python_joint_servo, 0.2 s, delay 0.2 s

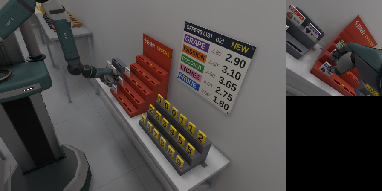R joints -85 44 132 -56 -3, 89 514 91, 6 40 -91, 4 91 40, 21, tips 15 29 124, 24 65 125, 7 65 126. Torso joints 665. Base. Camera 970 176 688, -68 43 -60, 52 85 2
arm.servo_j([-1.488, 0.765, 2.297, -0.981, -0.051])
arm.gripper.move(0.021)
arm.move_thumb(0.015, 0.029, 0.124)
arm.move_index(0.024, 0.065, 0.125)
arm.move_middle(0.007, 0.065, 0.126)
torso.move(0.665)
base.move(0.000, 0.000, 0.000)

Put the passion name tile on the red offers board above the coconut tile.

arm.servo_j([-1.567, 0.746, 2.336, -1.026, 0.000])
arm.move_index(0.023, 0.066, 0.126)
